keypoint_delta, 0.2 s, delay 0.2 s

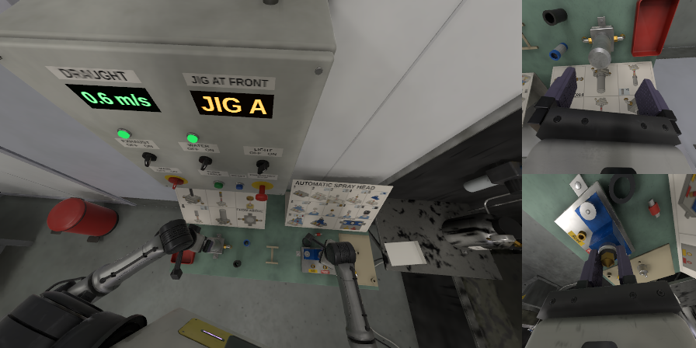R 275 832 16, 0 100 0, 45 0 89, 25. L -239 693 56, 0 100 0, -95 0 32, 94. Base. Camera 938, 0 90 44, 100 0 0

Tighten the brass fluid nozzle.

R500500500522501495480501504 L500500500 B500500500
